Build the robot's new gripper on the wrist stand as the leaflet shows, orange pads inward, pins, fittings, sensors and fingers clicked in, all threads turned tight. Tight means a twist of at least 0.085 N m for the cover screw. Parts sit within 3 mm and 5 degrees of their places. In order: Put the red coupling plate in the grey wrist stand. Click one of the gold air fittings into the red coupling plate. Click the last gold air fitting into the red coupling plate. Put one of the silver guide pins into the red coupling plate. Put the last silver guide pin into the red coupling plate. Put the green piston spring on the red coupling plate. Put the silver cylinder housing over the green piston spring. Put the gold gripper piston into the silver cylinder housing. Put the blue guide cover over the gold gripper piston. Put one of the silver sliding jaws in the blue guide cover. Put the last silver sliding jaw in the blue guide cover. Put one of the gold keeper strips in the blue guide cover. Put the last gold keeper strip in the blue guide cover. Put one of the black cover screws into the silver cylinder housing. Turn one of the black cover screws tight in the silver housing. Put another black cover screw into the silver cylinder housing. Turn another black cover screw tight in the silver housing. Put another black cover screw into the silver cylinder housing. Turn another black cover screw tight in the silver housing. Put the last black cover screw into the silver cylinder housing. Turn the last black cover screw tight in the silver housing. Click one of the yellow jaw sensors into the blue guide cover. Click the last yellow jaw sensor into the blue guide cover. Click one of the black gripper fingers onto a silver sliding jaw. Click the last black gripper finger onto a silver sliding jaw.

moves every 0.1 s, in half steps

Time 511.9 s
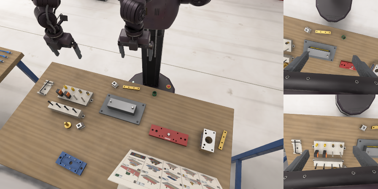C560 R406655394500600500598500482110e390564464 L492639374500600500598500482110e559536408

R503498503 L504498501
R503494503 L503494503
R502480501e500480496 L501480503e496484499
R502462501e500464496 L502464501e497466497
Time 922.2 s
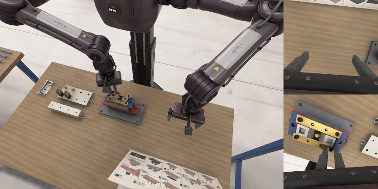C560 R460681358500600500403500476015e398575375 L541676312500600500405500531110e592577357

R493498502500400500485
R496498500500438500500
hold
hold
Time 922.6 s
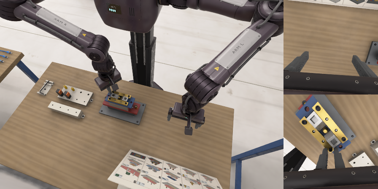C560 R459681358500600500419500442013e400571375 L541676312500600500405500531110e592577357

hold
hold
hold
hold
R500500504498546499500
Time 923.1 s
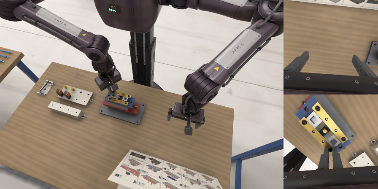C560 R460681358500600500416500446008e400571375 L541676312500600500405500531110e592577357

R502500505498590499500
R504500506500604500500
R505500504500608500500e499528497
R506500502500608500500
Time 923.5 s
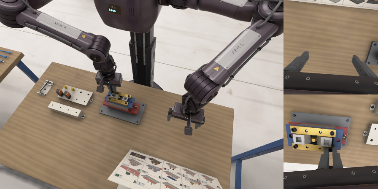C560 R461681358500600500403500524008e397578375 L541676312500600500405500531110e592577357

R506498502500598500510
R503498503500560500506
R501498503500520500500
hold
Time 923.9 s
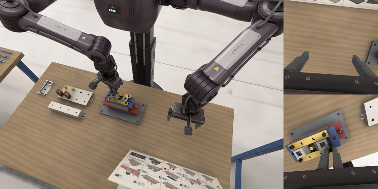C560 R461681358499600500418499558009e397582375 L541676312500600500405500531110e593577357

hold
hold
R497500503500494500500
R495500502501456498500
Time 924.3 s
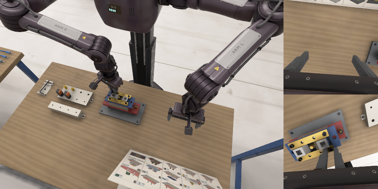C560 R461681358500600500415499552014e397582375 L541676312500600500405500531110e592577357

R494498504501414498500e504474500
R493498506500396500500
R494500504498392499500
R493500502500392500500
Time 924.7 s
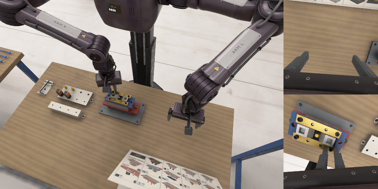C560 R460681358500600500403500476014e398576375 L541676312500600500405500531110e592577357

R494498500500400500486e513468499
R496498500500440500500
R497498503500480500500
hold
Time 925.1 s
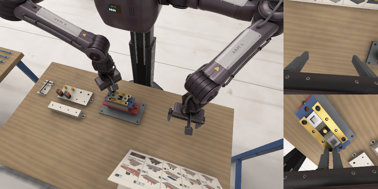C560 R459681358500600500419500442008e400571375 L541676312500600500405500531110e592577357

R499498504500508500500
R500498504500546500500
R502498505500586500500
R504498506498604499500
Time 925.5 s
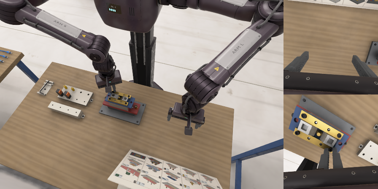C560 R460681358500600500402500483008e398574375 L541676312500600500405500531110e592577357

R505498504498608499500
R506498502500606500500e496524499
R506498502500600500510
R503498503500562500506
